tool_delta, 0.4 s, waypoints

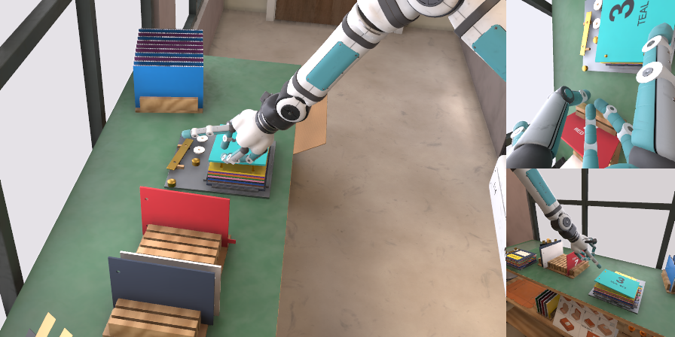R -8 902 1231, -54 78 33, 31 54 -78, 12, tips 0 -14 147, 110 -35 132, 8 11 146, -8 12 147, -112 -36 129. Base. Camera 1076, 4 61 79, 100 -6 0

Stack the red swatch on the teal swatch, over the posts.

R429526489478526529499t500500500i504499496m500501500r500500500l500500500 B500500500
